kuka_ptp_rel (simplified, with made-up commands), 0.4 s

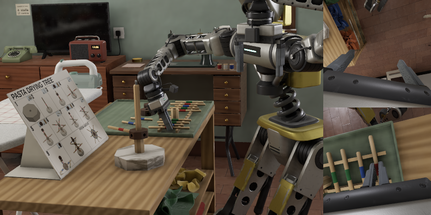R joints 73 72 -93 115 -81 80 -104, 302 -271 825, -30 22 -93, 59 81 0, 9. L joints 5 117 22 114 -53 101 -122, 300 345 1135, 0 0 -100, -42 91 0, 110. Torso joints 378. Base. Camera 1076 1549 1391, -37 -90 -24, -92 39 -4

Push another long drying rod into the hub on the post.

R: PTP_REL {A1 2.02, A2 1.02, A3 1.81, A4 1.77, A5 2.03, A6 2.62, A7 1.92}
R: GRIP(0.0)
L: PTP_REL {A1 0.11, A2 -0.10, A3 -0.05, A4 0.04, A5 -0.04, A6 0.06, A7 0.01}
